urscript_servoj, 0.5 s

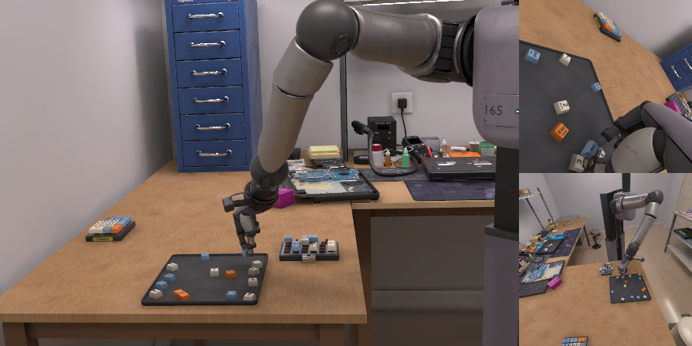R joints 104 -1 -37 113 37 1 59, 304 -437 61, -1 0 -100, -29 -96 0, 6, tips 13 24 104, 13 49 105, 5 37 59, -8 34 52. Torso joints 806. Base. Camera 1040 461 464, -64 -74 -21, -75 66 -5
servoj([1.8169, -0.0239, -0.6491, 1.9713, 0.6383, 0.0118, 1.0329])
rq_move(235)
set_thumb([0.013, 0.024, 0.104])
set_index([0.013, 0.049, 0.105])
set_middle([0.005, 0.037, 0.059])
set_ring([-0.008, 0.034, 0.052])
set_torso([0.806])
set_base([0.000, 0.000, 0.0000])

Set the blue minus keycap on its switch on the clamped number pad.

servoj([1.8916, 0.5008, -0.7329, 2.1957, -0.4218, 1.0302, 0.6766])
rq_move(255)
set_thumb([0.013, 0.027, 0.104])
set_index([0.014, 0.046, 0.104])
